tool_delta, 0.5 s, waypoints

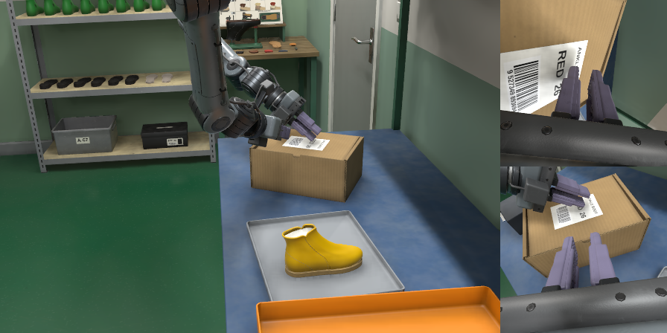R 59 447 1251, 51 44 74, 83 0 -56, 18. L 156 505 1396, 72 61 -32, 56 -79 -25, 14. Base. Camera 653, -1 39 92, 100 4 0

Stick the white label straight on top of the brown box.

R499498500500500500500 L500504495500500500500 B500500500
